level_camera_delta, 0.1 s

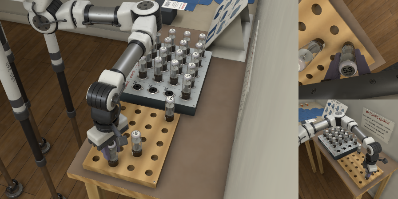R -120 787 597, 1 100 -1, -69 0 -72, 29. Base. Camera 861, -1 69 72, 100 1 0

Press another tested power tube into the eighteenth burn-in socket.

R500478500500500500492 B500500500
